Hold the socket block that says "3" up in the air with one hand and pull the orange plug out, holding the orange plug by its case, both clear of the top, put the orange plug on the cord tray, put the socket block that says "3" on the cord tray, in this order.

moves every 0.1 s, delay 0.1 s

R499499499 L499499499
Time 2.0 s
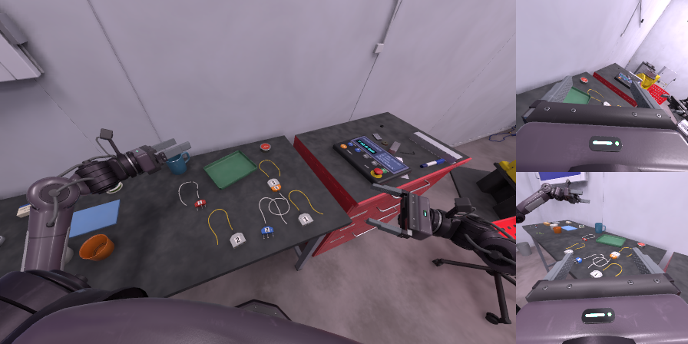C547 R581606319410507544543488590110e630561214 L440583357569507572569463438110e399610240

L503502499499499501500
L509505500498497501500
R500499498 L517509501496495502500
L524513502494493504500
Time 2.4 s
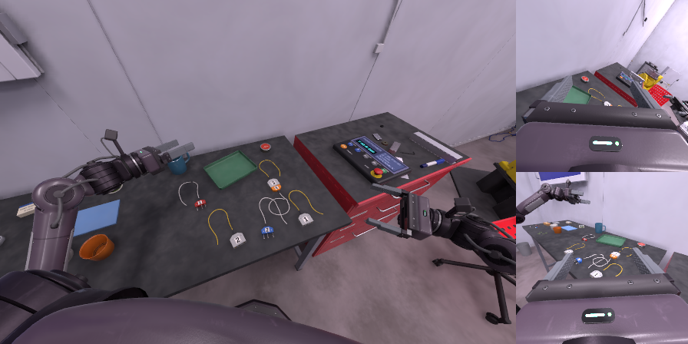C547 R581606319410507544543488590110e630562214 L443585358566510574572462441110e400611240

L530517502492491505500
L536520503490490505462
L539523503489489506500
L539524504489488506500e513509518
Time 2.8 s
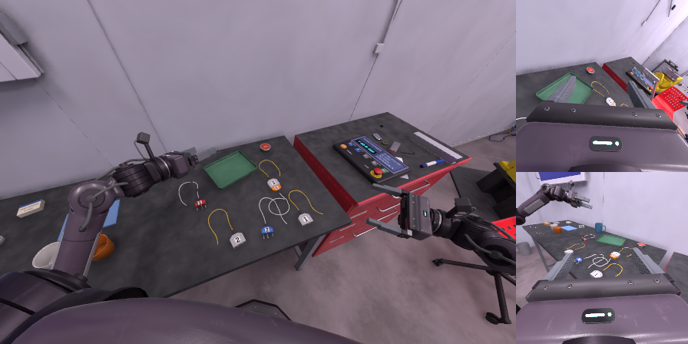C547 R581606319410507544543488590110e630561214 L457593360554525580582461457089e402613241

L539524504490488506500e519512522
L539523503490488507500e522512525
L538524502489488507500
L538525502489488506500
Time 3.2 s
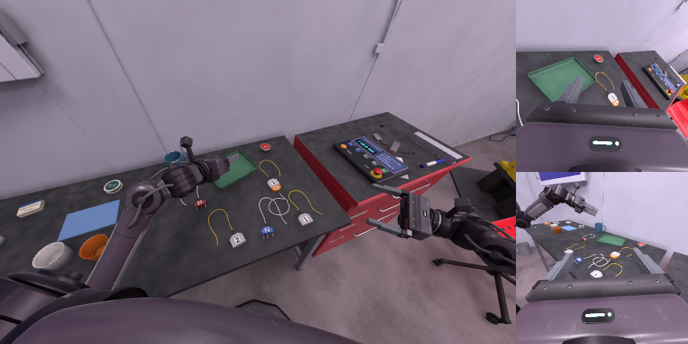C547 R581606319410507544543488590110e630561214 L475604362535543583591465479072e409617249

L539526502489489506500
L538527502489489506500
L536528502489488506500
L535529502489488507500
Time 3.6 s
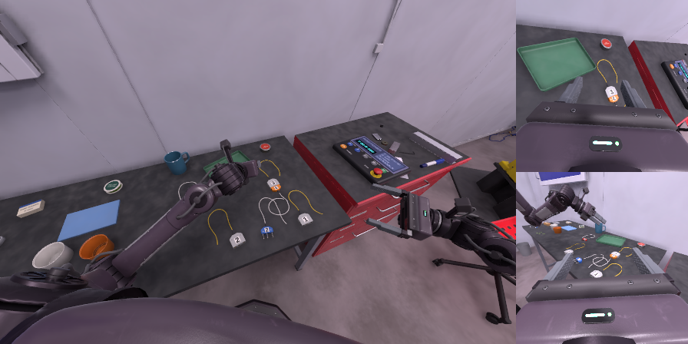C547 R581606319410507544543488590110e630561214 L492616364516560579596472502072e412615269

L536528501489489507500
L537528501489489506500
L536529501489489506500
L533530502489489506500
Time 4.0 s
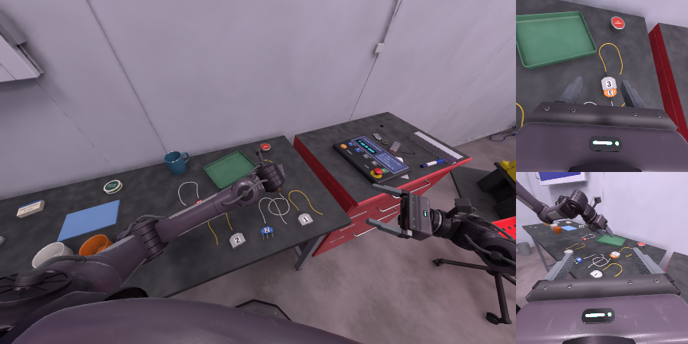C547 R580606319410507544543488590110e630561213 L508629365495573568596484524072e427609290

L527531502490489505500
L521530503491491504500
L512525503493493503500
L504519502495495502500
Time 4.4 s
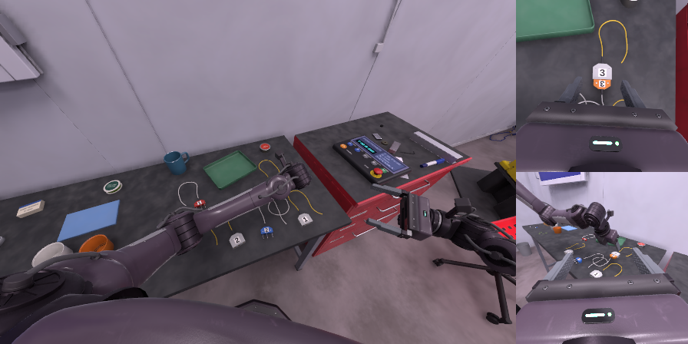C547 R580606319410507544543488590110e629561213 L519643367479581555592497540072e448608295

L500512501497497502500
L499505501
hold
hold
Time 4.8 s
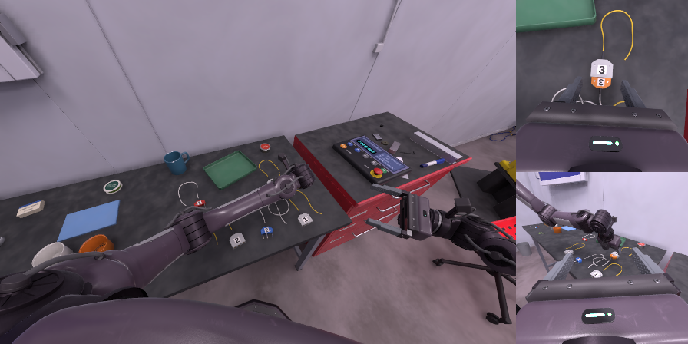C547 R580606319410507544543488590110e629561213 L520648368475582551590501544072e455607295

L499499499
hold
hold
L498499498
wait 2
L499499500500500499493
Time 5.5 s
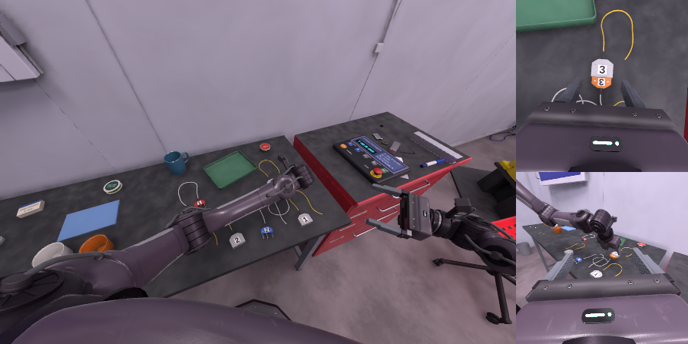C547 R580606319410507544543488590110e629561213 L520648367475582551590500544072e454607295

L498504500
L497509501
L497513501500499500500
L498515501
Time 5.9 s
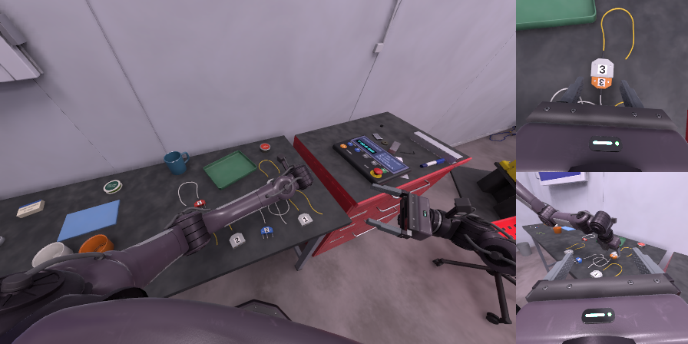C547 R580606319410507544543488590110e629561213 L520650368476583551590500544065e454607295

L499513500
L498511500
L498508500
L498506499500500500460
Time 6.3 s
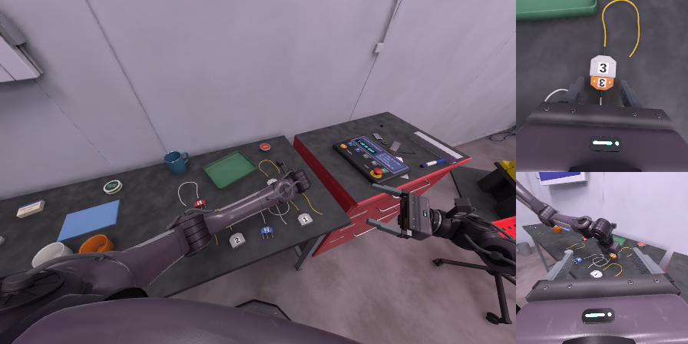C547 R580606319410507544543488590110e629561213 L519655368475583551590500544065e455608294

L499502499500500500460
L498500499500500499460
L498499499
L498499499500500500460
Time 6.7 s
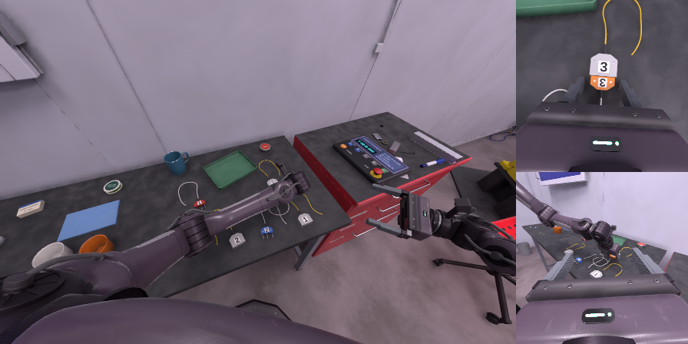C547 R580606319410507544543488590110e629561213 L519658369475583550590500544062e455608294

L499499499500500500460
L499499499500500500490
L499499499501500500490
L499499499501500500490
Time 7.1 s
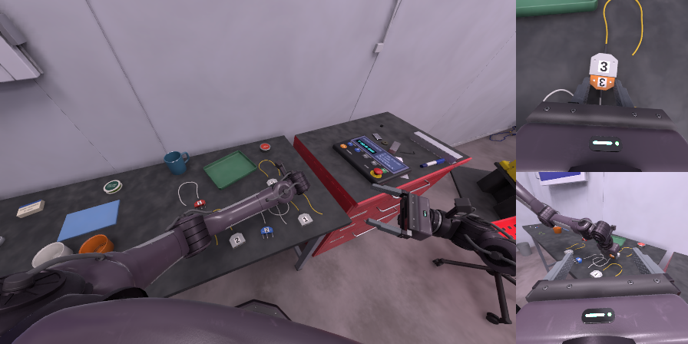C547 R580606319410507544543488590110e629561213 L519658368475583550590500545044e455608294

hold
hold
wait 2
R505502494 L499490499
R512507489 L499482499500501500500
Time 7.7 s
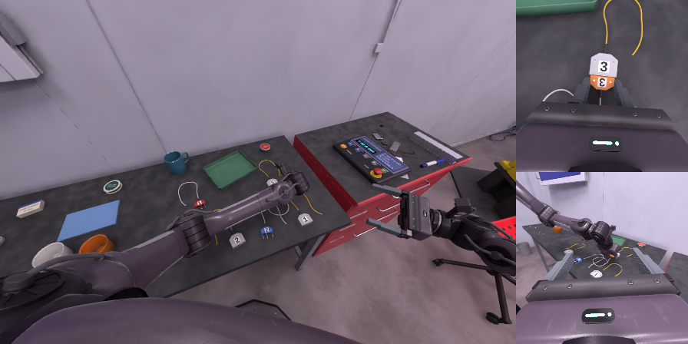C547 R580606319410507544543488590110e629561213 L519658368475582551590499545044e454608294

R519512484 L499477500500505500500
R524517480 L499476500500509500500
R529524481 L499475500500513500500
R529530486 L499474499500517500500
